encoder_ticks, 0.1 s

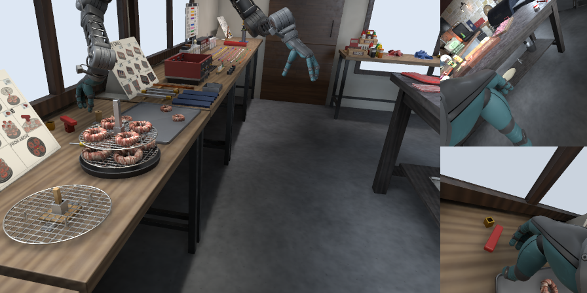R joints -59 -2 34 118 14 -101 164, -81 -450 966, -2 -9 -100, -97 24 0, 44, tips 15 17 124, 24 76 125, 6 76 125, -10 40 66. L joints 33 18 -53 94 8 -78 53, 561 45 1103, 0 0 -100, -100 0 0, 96, tips 15 12 123, 21 -106 124, 4 -106 125, -13 -107 122. Torso joints 637. Base. Camera 951 -1216 1368, -45 79 -42, 85 52 5
1378,2029,2436,3391,2212,904,3912,44,15,17,124,24,76,125,6,76,125,-10,40,66,2428,2254,1446,3122,2140,1163,2650,96,15,12,123,21,-106,124,4,-106,125,-13,-107,122,637,0,0,2048

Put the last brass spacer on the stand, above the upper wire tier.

1365,2034,2494,3335,2296,921,3946,44,15,17,124,24,76,125,6,76,125,-10,40,66,2428,2254,1445,3121,2140,1164,2651,96,15,12,123,21,-106,124,4,-106,125,-13,-107,122,638,0,0,2048
